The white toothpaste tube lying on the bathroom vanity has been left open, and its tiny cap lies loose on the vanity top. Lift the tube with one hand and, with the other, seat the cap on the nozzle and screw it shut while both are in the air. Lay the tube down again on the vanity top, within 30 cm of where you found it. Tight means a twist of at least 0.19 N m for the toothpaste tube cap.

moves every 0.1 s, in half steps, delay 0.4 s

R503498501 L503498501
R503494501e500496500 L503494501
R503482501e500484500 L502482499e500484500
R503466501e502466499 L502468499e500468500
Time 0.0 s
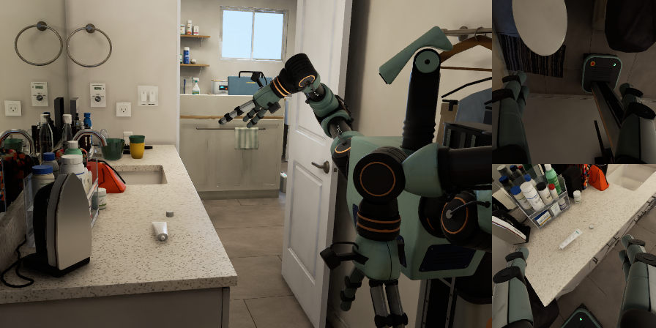C513 R495550594429564530548512587126t500425646i512574647m488574647e571548638 L547600409500600500477500597126t500575645i512426647m488426647e618526378

R502454499e525438494 L503454501e500452504
R502448499e542420488 L503448501e504444510
R504450500e533430489 L503450501e502448508
R504454500e510452496 L503456501e501458502
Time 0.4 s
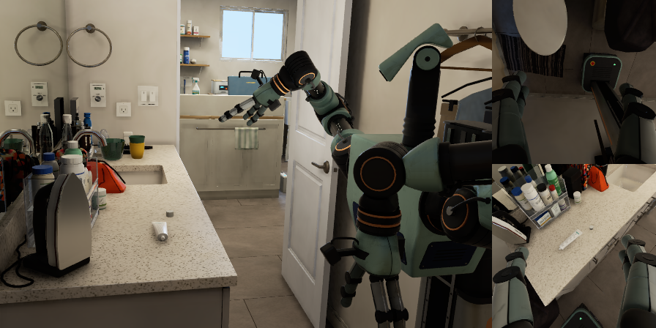C513 R495546595429564530548512587126t500425646i512574647m488574647e572544638 L547596409500600500477500597126t500575645i512426647m488426647e619523379

R502458499e500460500 L500460500e499462498
R499458498e497462502 L498460501e499460498
R500458500e496462500 L500458500e499458498
R503460501e490468504 L503460501e499464498
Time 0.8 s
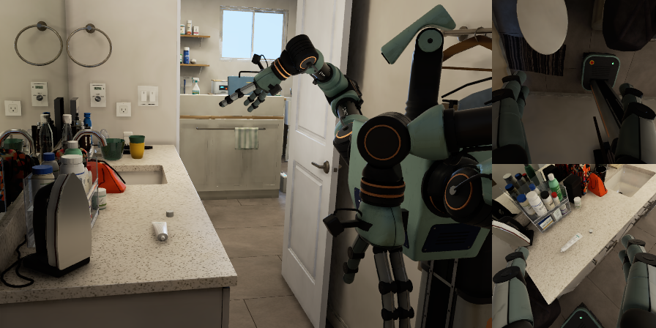C513 R495536594429564531548512587126t500425646i512574647m488574647e578529636 L547585409500600500477500597126t500575645i512426647m488426647e619512380

R503468501e458498512 L503468501e496474490
R503484501e452516513 L503484501e495490489
R500496500
hold
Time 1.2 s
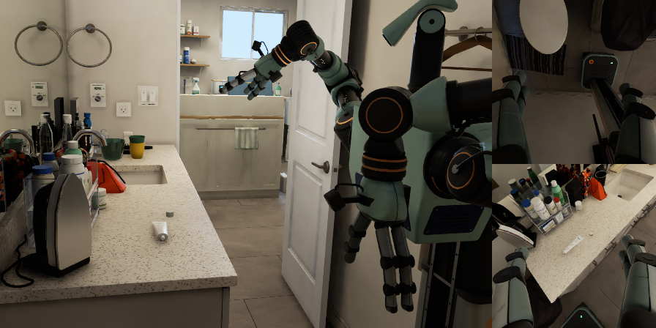C513 R495527594429564530548512587126t500425646i512574647m488574647e577521637 L547577409500600500477500597126t500575645i512426647m488426647e619503380

hold
hold
hold
R498500501
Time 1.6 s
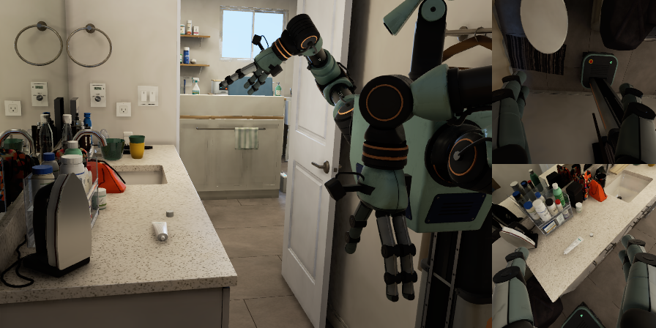C513 R494525594429564530548512587126t500425646i512574647m488574647e571523638 L547575409500600500478500597126t500575645i512426647m488426647e618501379

R489504502496500498500
R478510502489500493500
R465518505482502490500
R453530508477504486500
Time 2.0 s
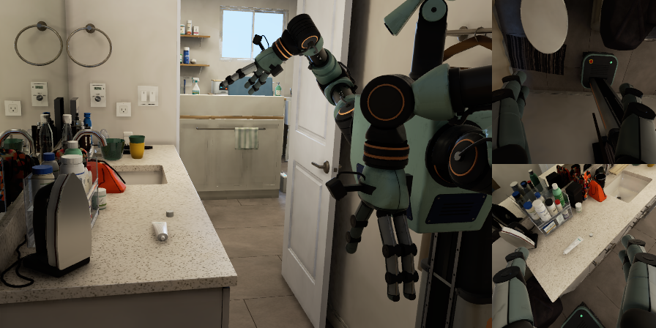C513 R495525594429564530548512587126t500425646i512574647m488574647e571523638 L547575409500600500477500597126t500575645i512426647m488426647e618501379

R444546509474506481500
R439560512472508477500e437552494
R439576512470510474500e426572491
R444592511469510470500e438574487
